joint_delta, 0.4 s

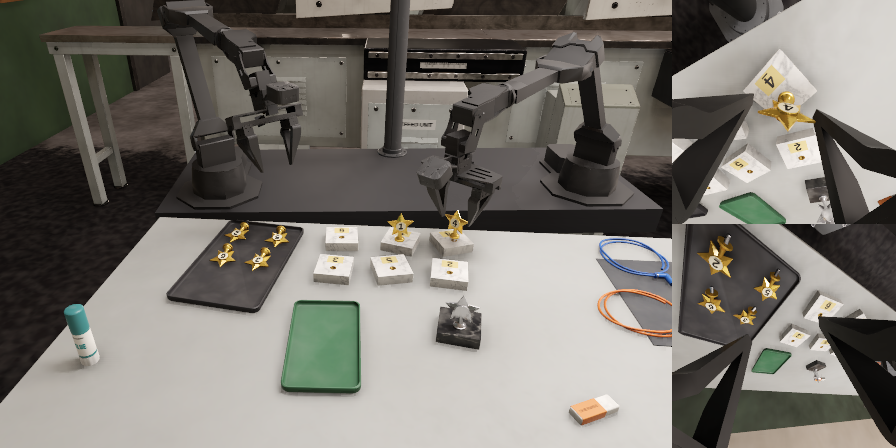R joints 36 -24 125 0 58 -1, 305 -292 162, 30 21 -93, -60 80 -1, 64. L joints 53 35 63 0 82 9, 367 57 72, -1 2 -100, 71 71 1, 57. Camera 1206 -180 526, -87 0 -49, 1 100 0

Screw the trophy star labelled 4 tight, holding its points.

L499501502500501487481
